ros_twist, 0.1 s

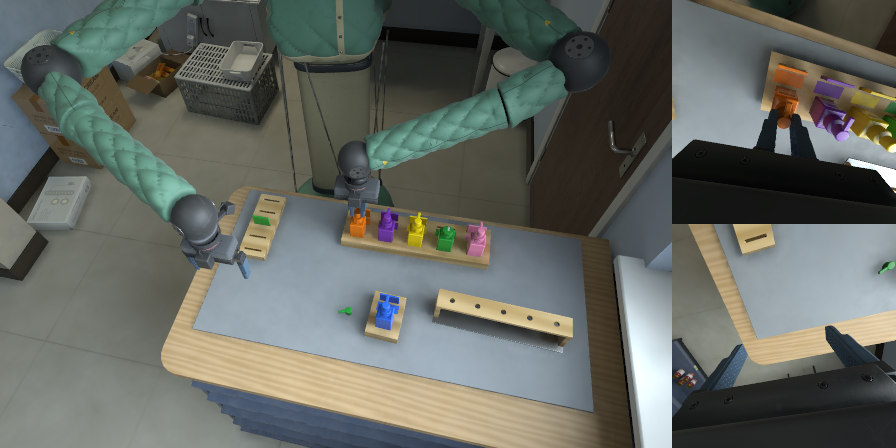R 834 -221 229, -1 0 -100, 20 98 0, 110. L 607 92 135, 0 0 -100, 16 99 0, 18. Base. Camera 1351 107 1159, -56 -6 -82, -3 100 -5

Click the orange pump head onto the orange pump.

right_twist: {linear: {x: 0.000, y: 0.000, z: 0.000}, angular: {x: 0.00, y: 0.00, z: 0.00}}
right_gripper: {position: 0.110}
left_twist: {linear: {x: 0.000, y: 0.000, z: 0.000}, angular: {x: 0.00, y: 0.00, z: 0.00}}
left_gripper: {position: 0.030}
cmd_vel: {linear: {x: 0.000, y: 0.000}, angular: {z: 0.00}}
